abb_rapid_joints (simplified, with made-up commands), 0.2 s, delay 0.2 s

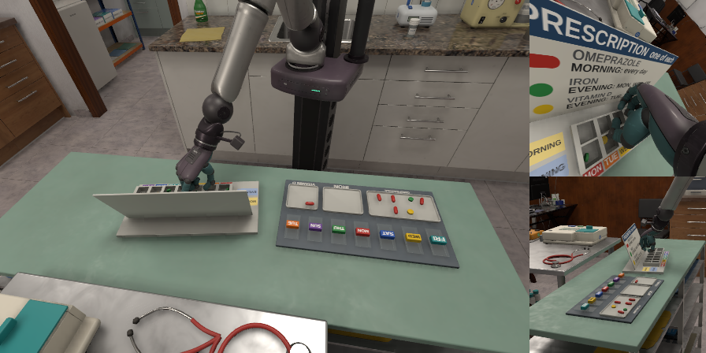R joints -5 49 -12 95 31 0 -16, 644 -44 864, 0 0 -100, 97 -26 0, 9, tips 18 30 106, 18 64 108, 6 44 74, -10 40 66, -21 39 59. Torso joints 706. Base. Camera 988 385 1414, -61 -38 -69, -50 87 -4
MoveAbsJ [-5.3,49.0,-12.0,95.4,31.0,0.0,-15.6], v10, fine, tool0;
g_MoveTo 8.8;
Set_thumb [17.7,30.1,106.1];
Set_index [17.7,63.9,108.0];
Set_middle [6.4,43.7,74.2];
Set_ring [-9.8,39.9,66.2];
Set_little [-21.3,38.9,59.3];
Set_torso [705.9];
Set_base [0.0,0.0,0.0];

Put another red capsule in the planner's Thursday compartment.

MoveAbsJ [-40.0,51.6,-36.2,103.7,45.0,3.3,1.0], v800, fine, tool0;
g_MoveTo 8.7;
Set_thumb [17.7,30.0,106.1];
Set_index [17.7,63.8,107.9];
Set_middle [6.4,43.9,74.3];
Set_ring [-9.8,39.9,66.3];
Set_little [-20.5,39.1,58.9];
Set_base [-0.1,0.1,0.0];
